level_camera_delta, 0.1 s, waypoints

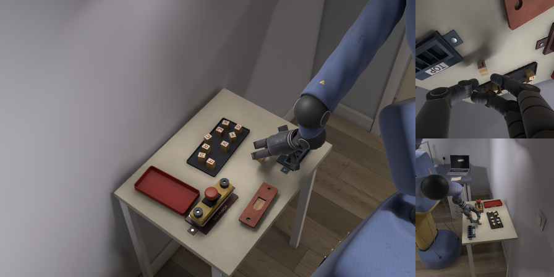R 139 1230 957, -41 79 46, -88 -22 -42, 5, tips 0 -24 177, 15 22 178, -15 -15 154. Camera 1294, -2 77 63, 100 3 0

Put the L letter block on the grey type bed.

R500511499500500500499t500500500i500501500m500500499
